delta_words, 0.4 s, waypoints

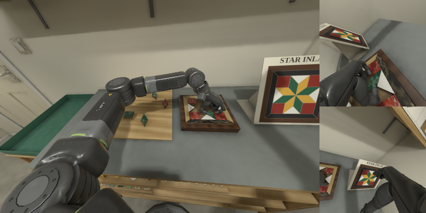R 407 61 278, 0 100 0, 58 0 81, 96, tips 15 -12 123, 21 106 124, 4 106 125, -13 107 122, -28 104 102. L 225 411 383, -1 100 0, -99 -1 12, 22, tips 16 -21 107, 17 -72 107, 6 -44 63, -10 -43 56, -22 -41 51. Base. Head 36 35. Camera 1289, -6 66 75, 100 8 0

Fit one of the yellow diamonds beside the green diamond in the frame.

R right 1 L left 35 up 18 away 15 ccw 5 open 5t500503500i500496501m500502507r500502506l500502505 B500500500
